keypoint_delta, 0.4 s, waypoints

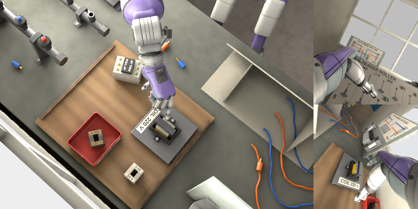R 51 1001 323, -20 93 -31, 57 -14 -81, 70, tips 15 -12 123, 16 102 125, 6 44 74, -10 40 65. L 597 853 357, -95 30 -7, 5 37 93, 96, tips 15 12 123, 21 -106 124, 4 -106 125, -13 -107 122. Base. Camera 1125, 5 95 30, 100 -5 0

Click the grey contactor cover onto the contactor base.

R424495533594517551546507519t500499500i500503499m500500500r500500500 L500500500
